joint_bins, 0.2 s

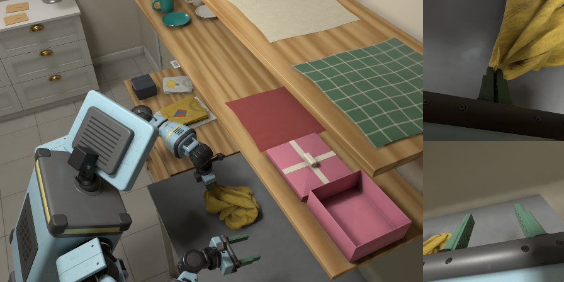R joints 132 87 -95 138 -154 55 -106, 533 -367 279, 97 -2 -24, -2 -100 0, 70. L joints 126 17 -97 84 90 -83 67, 570 49 98, 12 0 -99, -1 -100 0, 3. Torso joints 365. Base. Camera 157 -948 1449, 28 65 -71, 91 -42 -2

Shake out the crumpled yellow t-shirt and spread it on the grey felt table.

128 128 128 128 128 128 128 162 137 133 130 140 129 125 135 7 128 128 128 128
